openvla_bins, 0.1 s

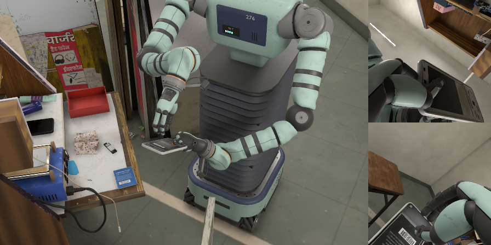R -56 19 1145, -13 88 45, -45 35 -82, 17, tips 13 25 105, 18 54 106, 3 54 105. L -23 61 1243, -41 2 -91, 68 68 -29, 0, tips 34 -49 95, 17 -39 104, 4 -25 95. Camera 1034, -1 -74 -67

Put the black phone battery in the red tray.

127 130 129 128 128 128 53 128 128 128 128 128 128 128 128 128 128 128 128 128 128 128 0 128 128 128 128 128 128 128 128 128
